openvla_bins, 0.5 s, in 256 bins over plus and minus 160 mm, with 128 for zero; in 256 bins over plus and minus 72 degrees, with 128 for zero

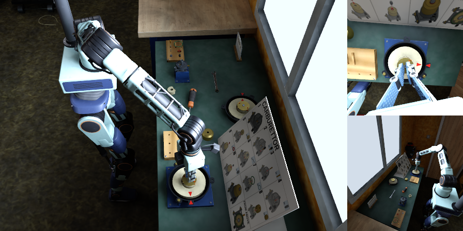R 58 218 1195, 2 62 78, 37 72 -59, 9. Camera 1160, -1 -62 -78

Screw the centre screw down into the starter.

127 128 128 130 193 210 0
